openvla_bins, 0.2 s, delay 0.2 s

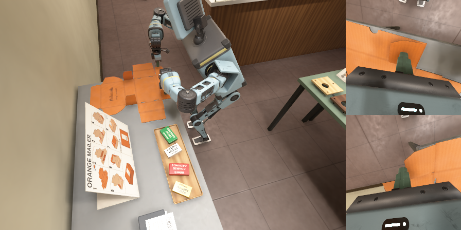R -122 -404 1524, 0 60 80, 23 78 -58, 0. L -52 -161 1350, -4 46 89, 22 87 -44, 0. Base. Camera 1000, 1 -60 -80

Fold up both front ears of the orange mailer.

131 129 110 123 130 128 0 128 128 128 128 128 128 1 128 128 128
